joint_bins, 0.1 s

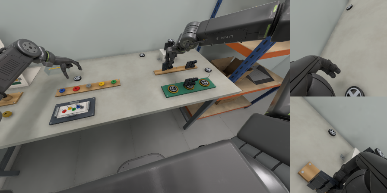R joints -40 133 31 105 -94 39 -126, 570 -274 893, 0 -1 -100, 100 3 0, 7, tips 12 27 105, 19 46 106, 6 49 105, -8 34 50, -18 33 45. L joints 85 41 -77 55 100 -63 -32, 678 276 851, 0 0 -100, -75 66 0, 74, tips 13 4 104, 20 -82 105, 5 -83 105, -8 -34 55, -18 -33 50. Torso joints 561. Base. Camera 127 -19 1223, 58 -15 -80, -25 -97 0

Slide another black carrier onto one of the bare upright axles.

142 121 124 144 125 138 138 0 128 128 128 128 128 128 128 128 128 128 128 127 128 128 128 128 128 128 128 128 128 128 236 128 128 128 128 128 128 128 128 128 128 128 128 128 128 128 128 128 128 128
